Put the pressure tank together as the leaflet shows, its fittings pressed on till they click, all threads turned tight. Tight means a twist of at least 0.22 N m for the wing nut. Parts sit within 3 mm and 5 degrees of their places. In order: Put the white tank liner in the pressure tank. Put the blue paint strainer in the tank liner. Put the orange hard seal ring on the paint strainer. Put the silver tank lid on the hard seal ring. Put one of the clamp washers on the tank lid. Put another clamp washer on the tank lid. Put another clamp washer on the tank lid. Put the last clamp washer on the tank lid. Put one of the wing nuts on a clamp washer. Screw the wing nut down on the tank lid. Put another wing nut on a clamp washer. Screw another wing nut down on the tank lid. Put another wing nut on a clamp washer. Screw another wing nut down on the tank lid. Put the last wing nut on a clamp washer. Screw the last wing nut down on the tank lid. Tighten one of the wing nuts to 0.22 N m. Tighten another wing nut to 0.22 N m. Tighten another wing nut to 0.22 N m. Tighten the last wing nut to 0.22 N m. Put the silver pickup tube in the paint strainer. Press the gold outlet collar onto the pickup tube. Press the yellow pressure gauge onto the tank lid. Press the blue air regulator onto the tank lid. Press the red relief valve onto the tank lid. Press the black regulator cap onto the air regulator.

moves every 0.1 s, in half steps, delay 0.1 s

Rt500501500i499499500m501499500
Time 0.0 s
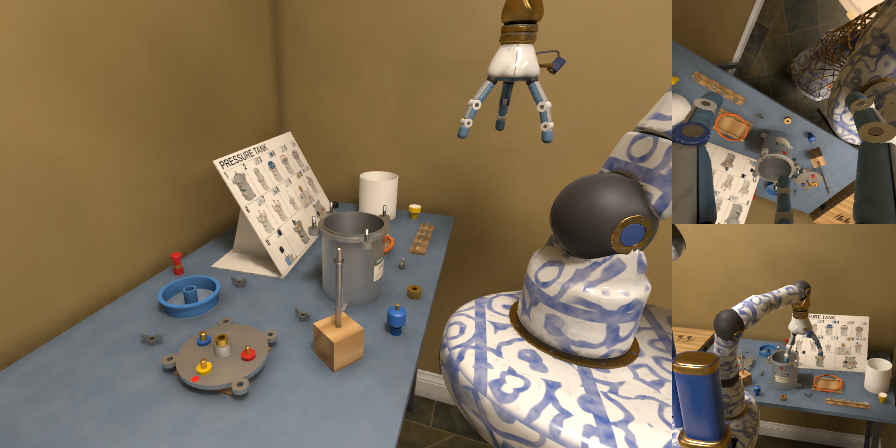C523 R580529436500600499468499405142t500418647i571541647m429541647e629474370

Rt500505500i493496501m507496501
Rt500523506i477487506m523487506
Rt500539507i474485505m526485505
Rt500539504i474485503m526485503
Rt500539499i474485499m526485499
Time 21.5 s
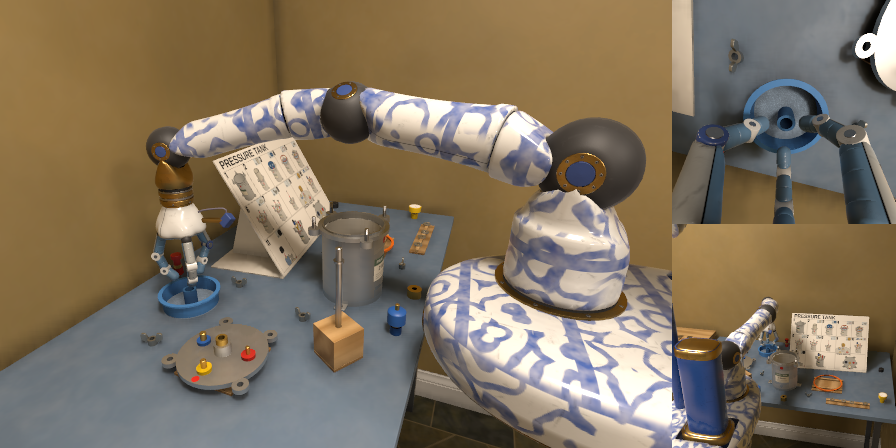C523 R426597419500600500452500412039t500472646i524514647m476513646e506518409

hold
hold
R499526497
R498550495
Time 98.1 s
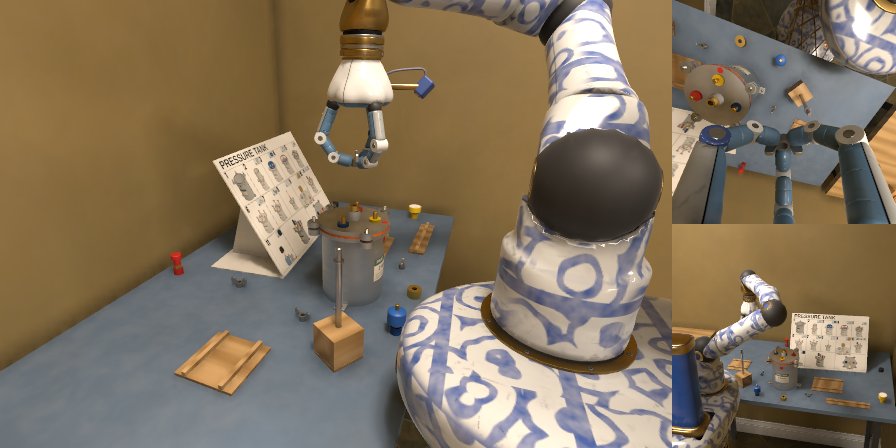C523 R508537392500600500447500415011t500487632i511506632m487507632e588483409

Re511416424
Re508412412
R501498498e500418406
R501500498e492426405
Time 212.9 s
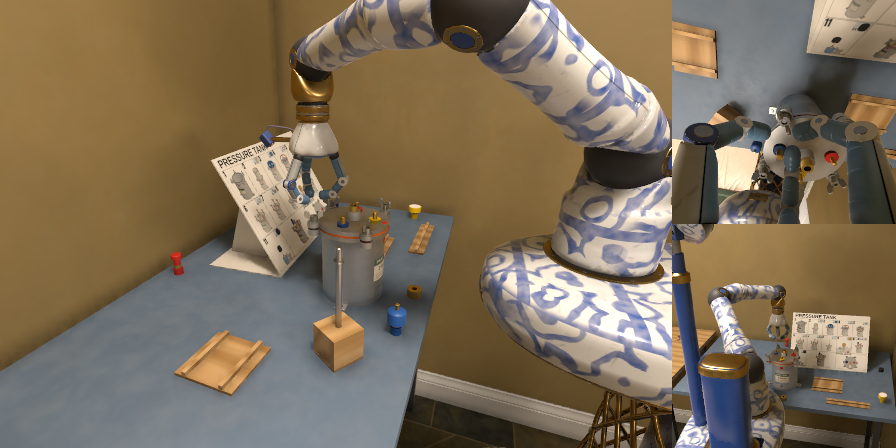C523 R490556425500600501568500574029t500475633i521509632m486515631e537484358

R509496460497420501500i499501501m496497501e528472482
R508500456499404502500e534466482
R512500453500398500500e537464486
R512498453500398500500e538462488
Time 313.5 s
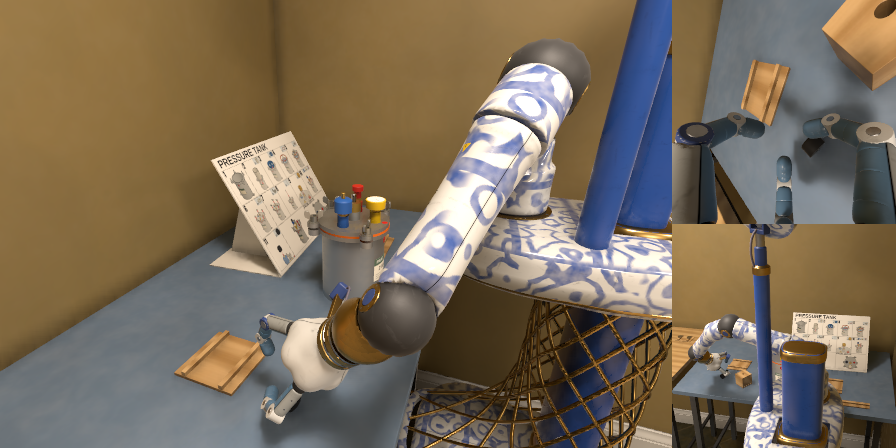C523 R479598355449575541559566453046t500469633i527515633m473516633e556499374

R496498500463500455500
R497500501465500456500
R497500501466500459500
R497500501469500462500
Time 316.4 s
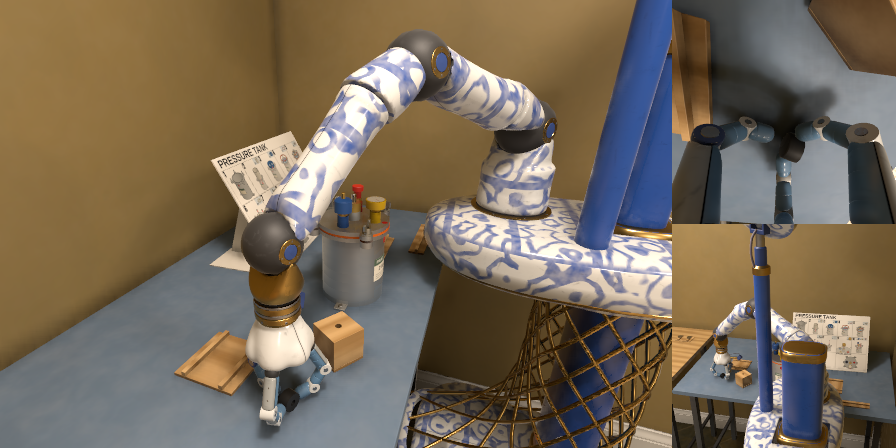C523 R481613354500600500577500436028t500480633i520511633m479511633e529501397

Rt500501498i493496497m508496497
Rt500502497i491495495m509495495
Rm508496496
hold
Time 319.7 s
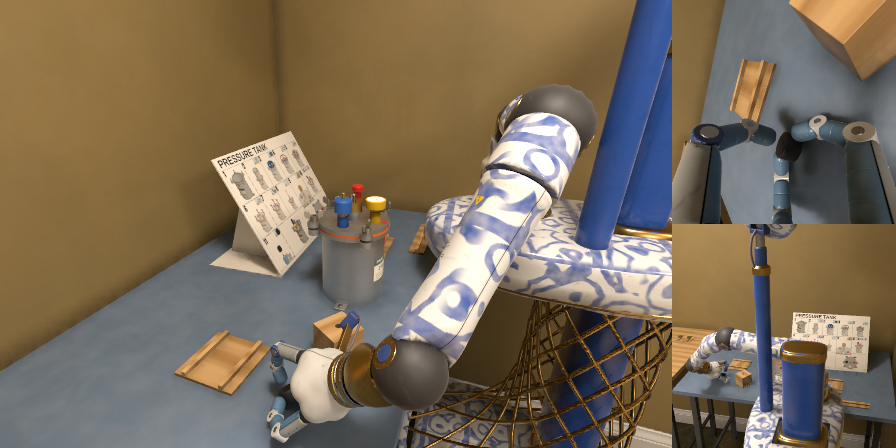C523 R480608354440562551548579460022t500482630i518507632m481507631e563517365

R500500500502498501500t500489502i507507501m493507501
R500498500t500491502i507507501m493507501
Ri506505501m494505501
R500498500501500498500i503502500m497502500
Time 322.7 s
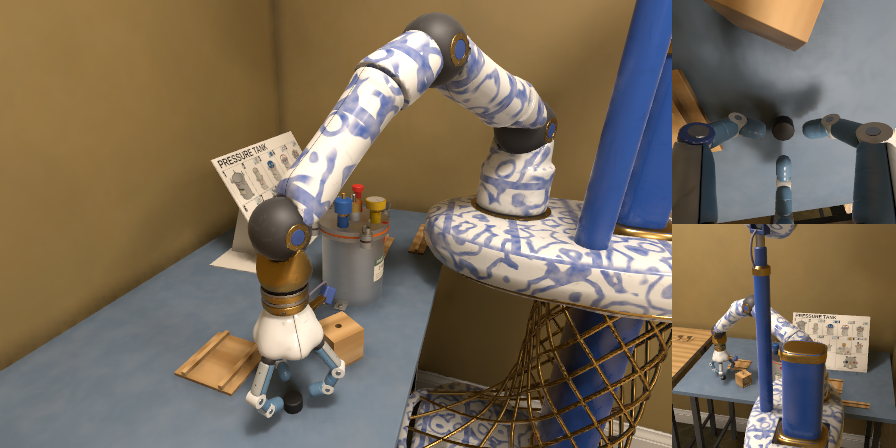C523 R484610352500600500544500410044t500470633i526515633m474515632e533498394

R502520501
hold
R500502500
hold
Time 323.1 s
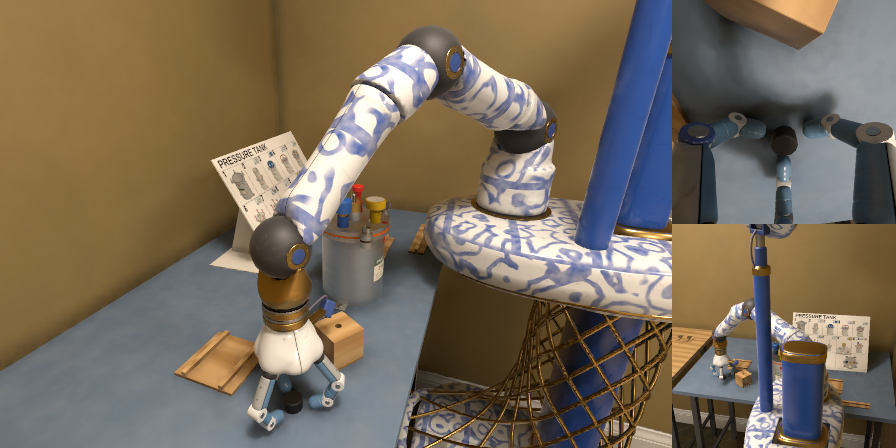C523 R484613352500600500544500410044t500470633i526515633m474515632e532500394

hold
Rt500504500i497498500m502499500
Rt500506500i496497500m504498500
Rt500506500i496497500m504498500
Rt500504500i495497500m504498500
Rt500503500i495498500m504498500
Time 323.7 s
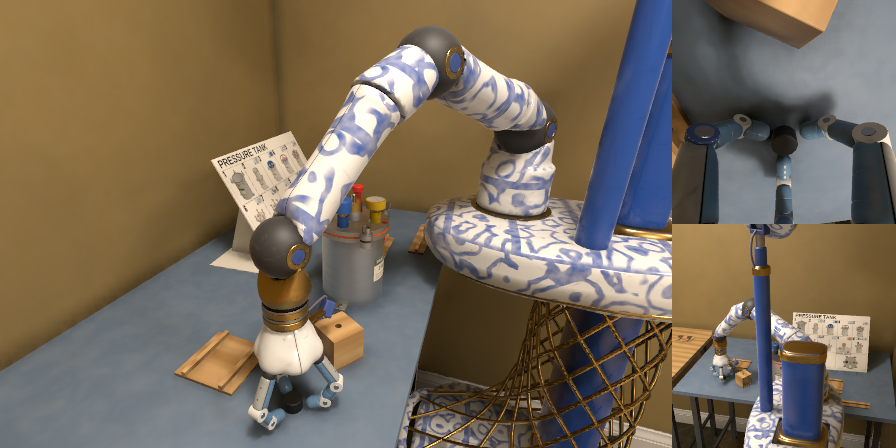C523 R484613352500600500544500410035t500476633i523513633m477513632e532500394

Ri495498500m504498500
Rt500503500i495498500m504498500
Rt500503500i495497500m504498500
Rt500503500i496497500m504498500
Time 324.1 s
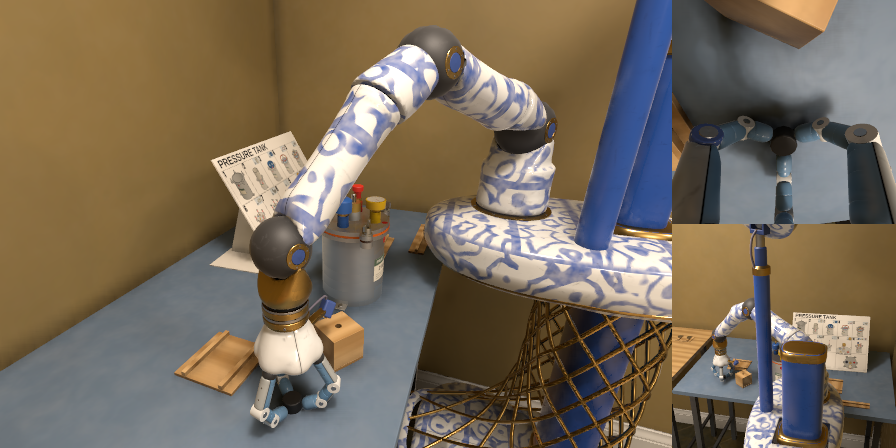C523 R484613352500600500544500410026t500479633i517510633m481511633e532500394

Rt500502498i495497497m504497497
Rt500509494i486492489m514492490
Rt500516488i478487480m522488481
R501494503t500518487i477487479m523487480
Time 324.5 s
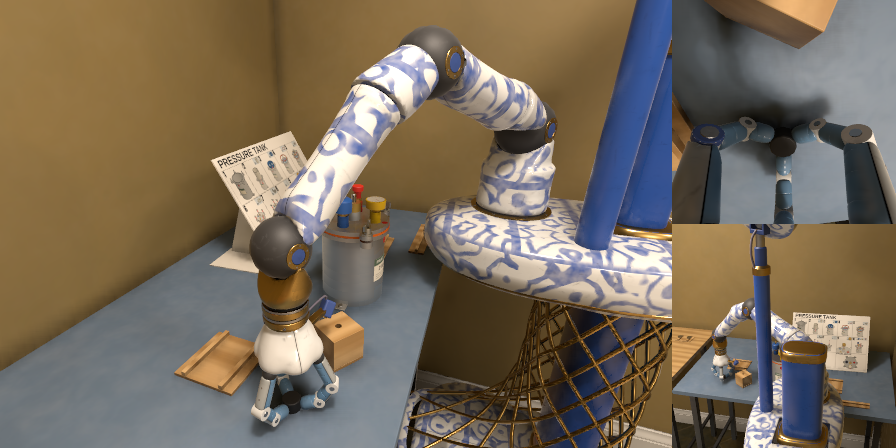C523 R484613352500600500544500410022t500480632i515509632m483509631e532500394

R501466507m523487481
R504434515t500517489
R514412543
R523406573
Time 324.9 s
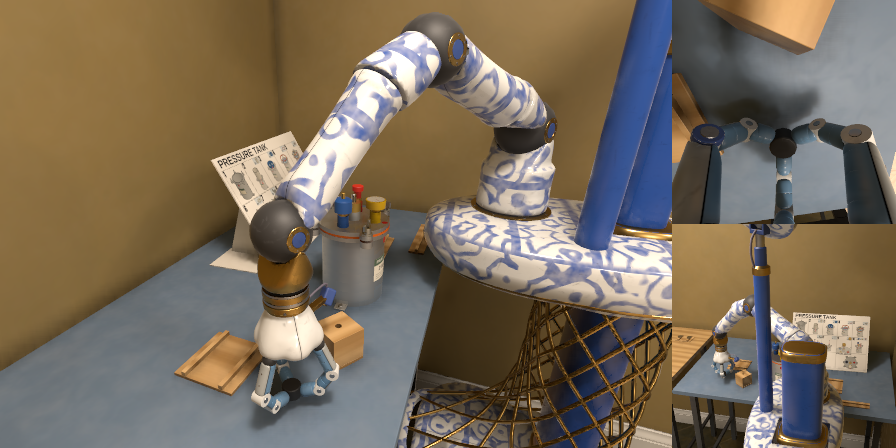C523 R484604355500600500544500410021t500481632i515509632m483510631e535489398

R525404592502500501500e540398559
R527408597e547404562
R528410600e550414566
R528410602
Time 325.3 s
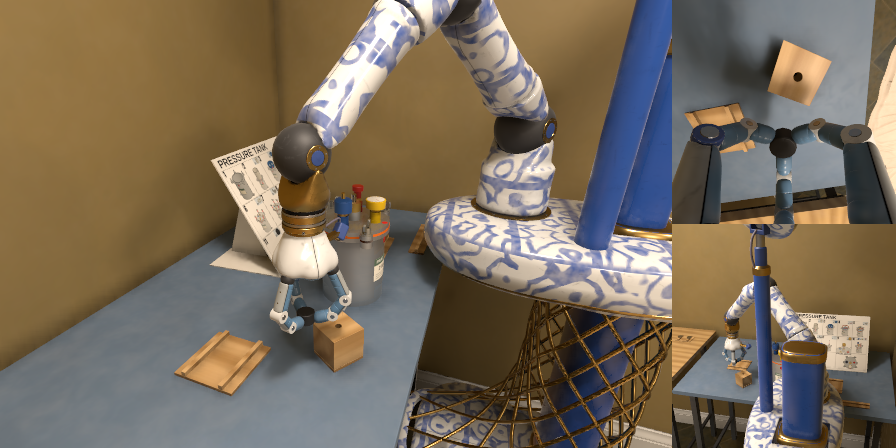C523 R490584374499600500544500410021t500481632i515509632m483510631e545468412

R528410600
R528410600
R527410599503498499500
R527412599
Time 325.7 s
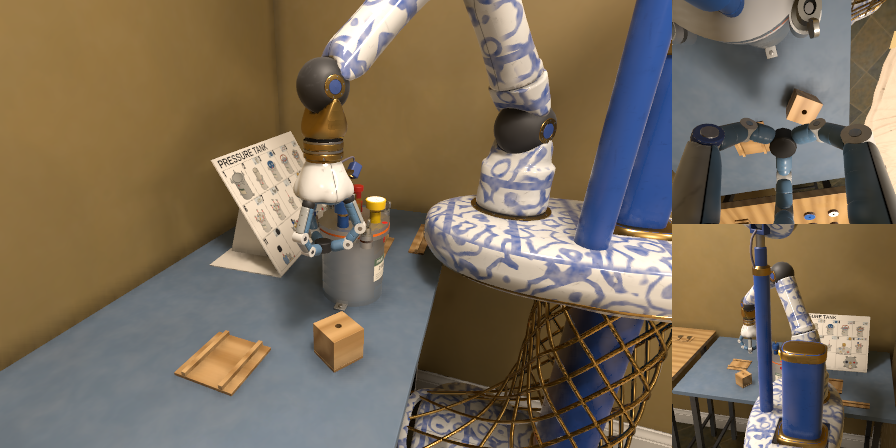C523 R496565395499600499544500410021t500481632i515509632m483510631e558454427

R528424600
R526442596
R520468574
R513488549
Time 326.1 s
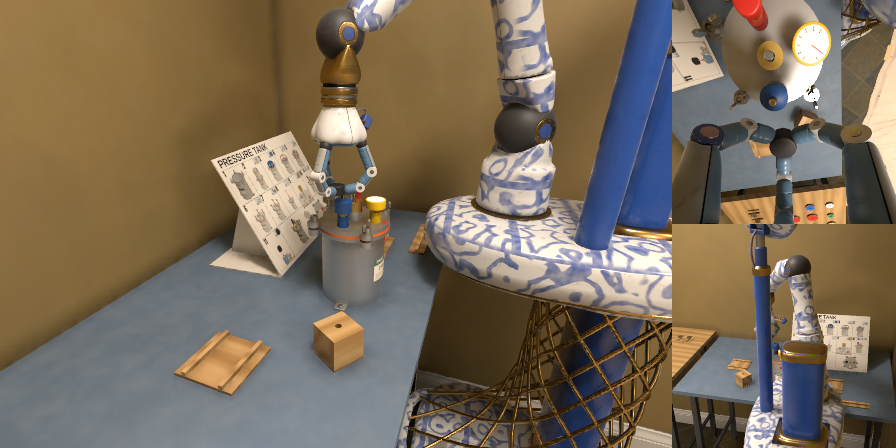C523 R502551416499600499544500410021t500481632i515509632m483510631e571447437

R507498525
hold
R499500502
hold
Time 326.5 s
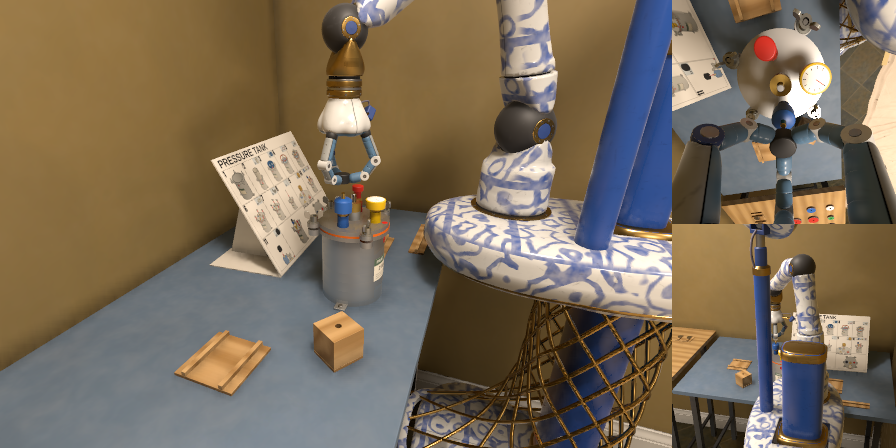C523 R503550420499600500544500410021t500481632i515509632m483510631e572447437

hold
hold
R502508501
R501516503503500499500
R501518503
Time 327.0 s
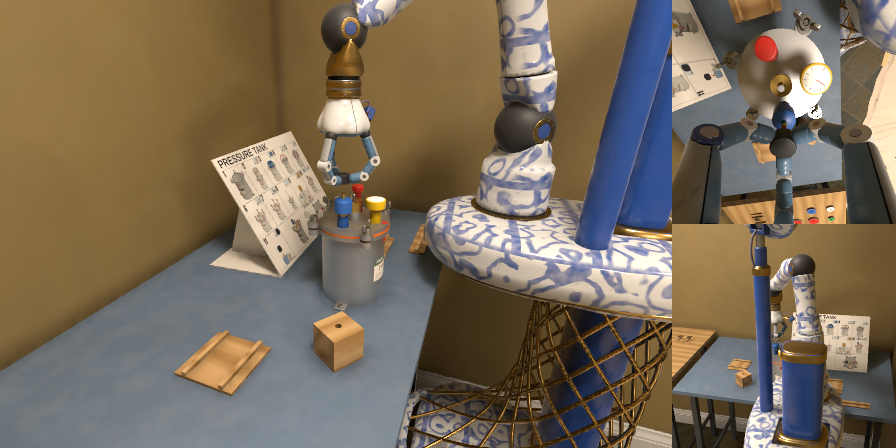C523 R503551420500600500544500410021t500481632i515509632m483510631e571447437

R502514501502500501500
R502508501
hold
hold
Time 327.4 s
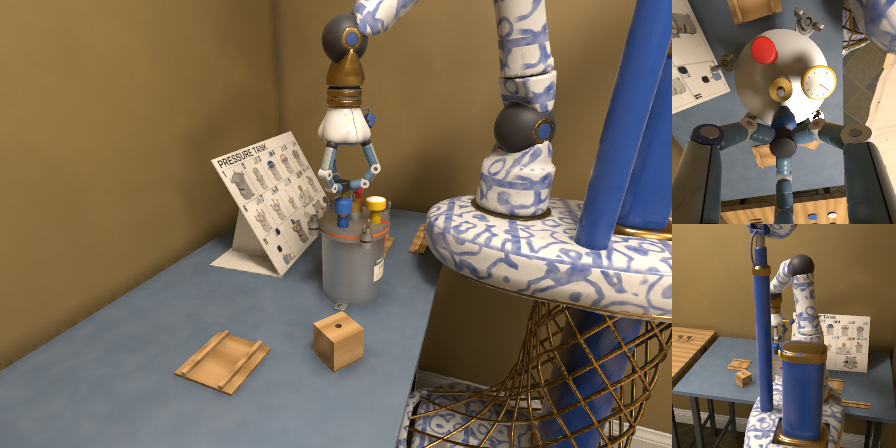C523 R503554421500600502544502410021t500481632i515509632m483510631e570448437

hold
hold
R501502503
R501504503
R499506502
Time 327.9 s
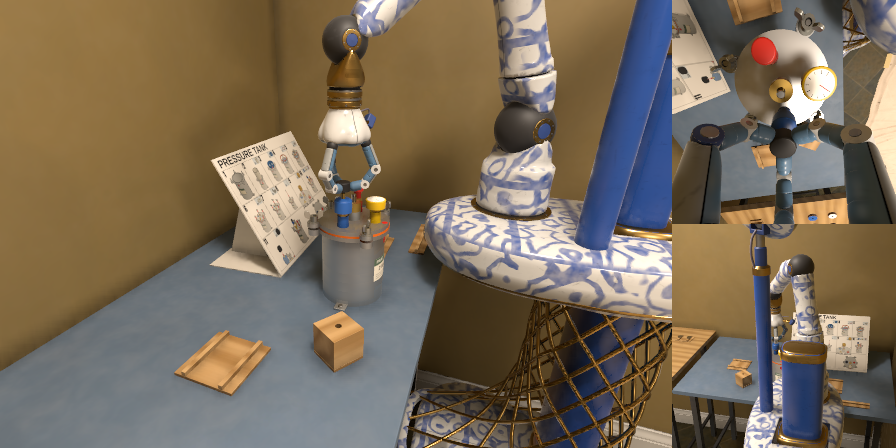C523 R503554421500600502544502410021t500481632i515509632m483510631e570448437

R500508500
R500508500
R500506500
R500500500
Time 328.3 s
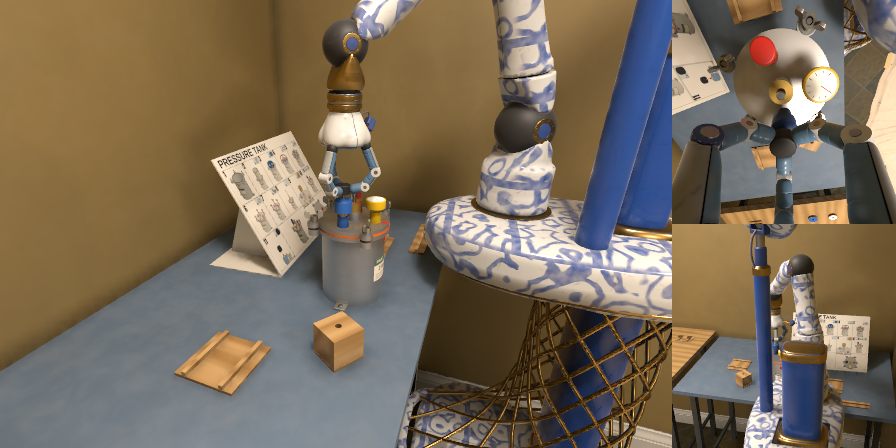C523 R503556421500600502544502410021t500481632i515509632m483510631e569448437

Ri476488479
hold
hold
hold
hold
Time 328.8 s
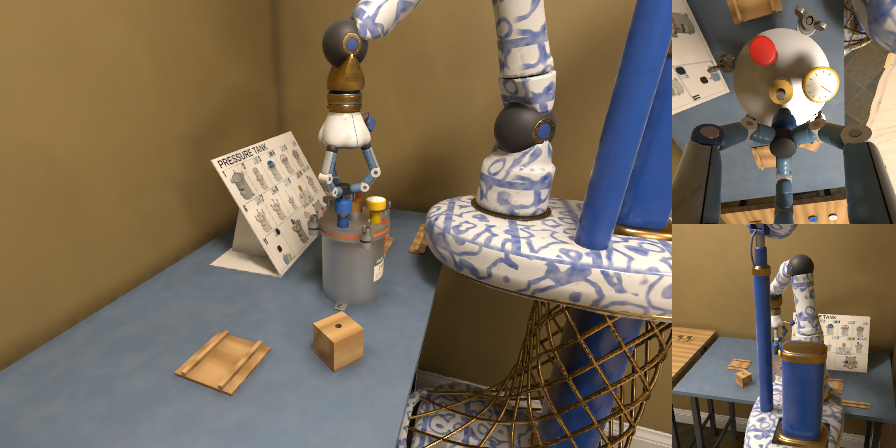C523 R503555421500600502544502410021t500481632i515509632m483510632e570448437

hold
R502498501497500501500
hold
R502502501
R500504500
R500504500
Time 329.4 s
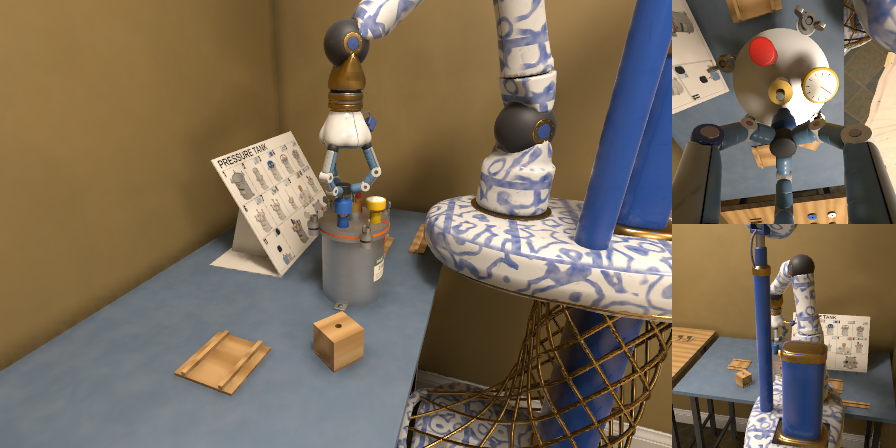C523 R504556421499600501544501410021t500481632i515509632m483510632e570448437

R500504500m522486480
R500502500
hold
hold
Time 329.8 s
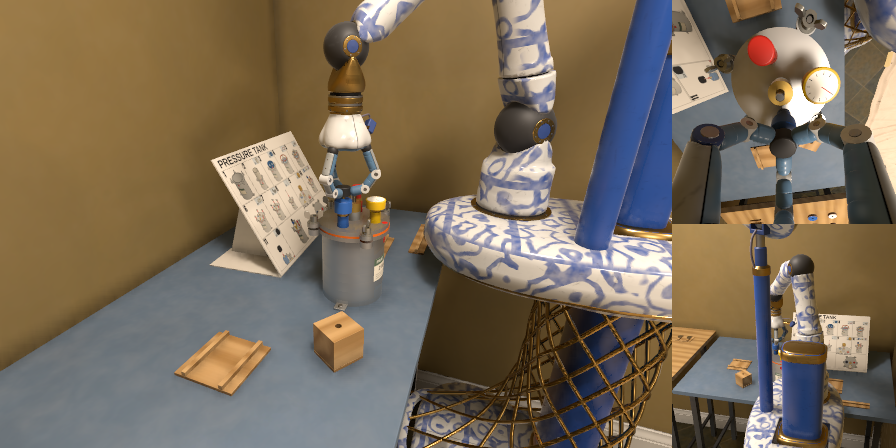C523 R504556421499600501544501410021t500481632i515509632m483510631e570448437

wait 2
R500508500
R500514500
R500516500
R502514501
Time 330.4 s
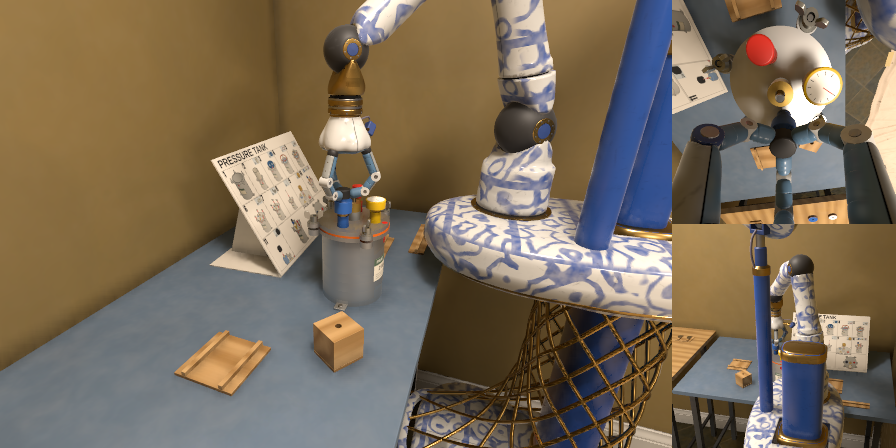C523 R503558421499600501544501410021t500481631i515509632m483510631e569448437

R500514500
Ri477486480m523487481
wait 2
R500506500
R500500500
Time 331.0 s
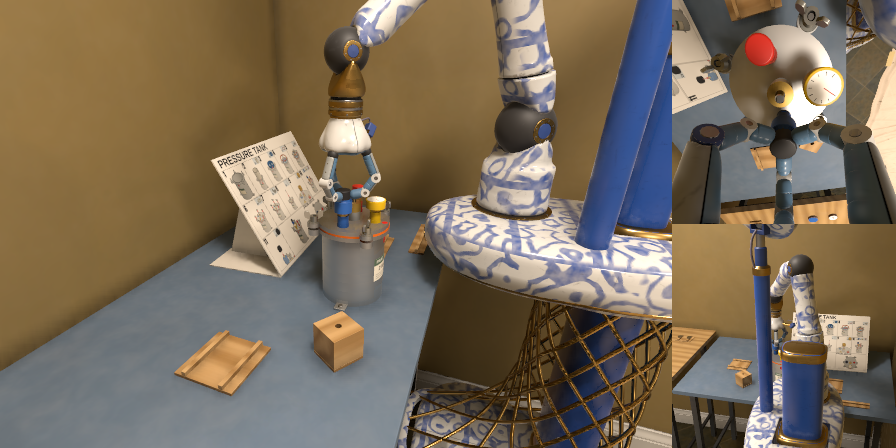C523 R504558421499600501544501410022t500481631i515509632m483510631e569448437

R502496501
R502494501
R500492500
hold
hold
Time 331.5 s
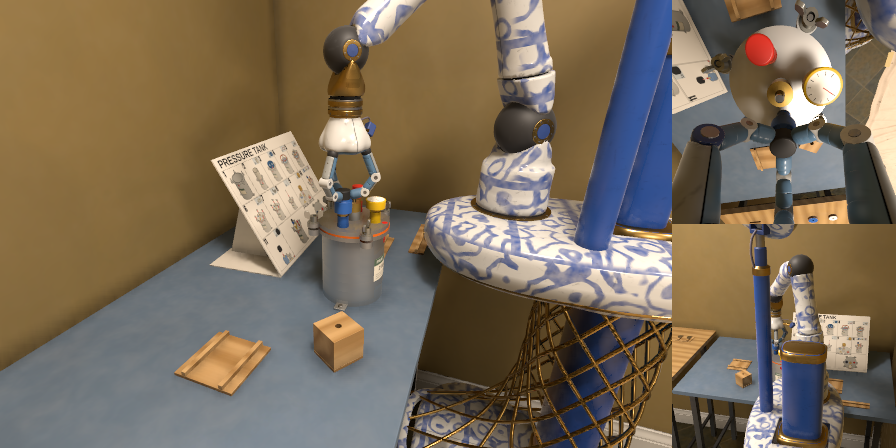C523 R504558421499600501544501410021t500481632i515509632m483510632e569448437

R502500501
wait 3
R500496500t500511493i485491488m515491489
R500494500t500502499i497498499m503498499
Rt500499500i501500500m499500500
R502490501t500498500i501501500m499501500
